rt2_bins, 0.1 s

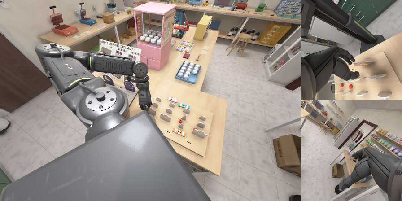R 480 -350 1312, 38 0 -92, 92 0 38, 81, tips 13 -10 103, 18 89 104, 3 90 105, -11 90 102, -24 88 86. L 244 338 1006, 31 -3 -95, 62 77 17, 31, tips 13 -18 105, 20 -61 105, 5 -61 105, -9 -34 56, -18 -33 50. Base. Head 57 54. Camera 91 62 1475, 32 50 -80, 84 -55 0

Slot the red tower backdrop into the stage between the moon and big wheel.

0 128 128 128 128 128 128 0 128 128 128 128 128 128 128 128 128 128 128 128 128 128 128 128 120 125 128 125 110 157 128 128 128 128 128 128 128 128 128 128 128 128 128 128 128 128 128 128 128 128
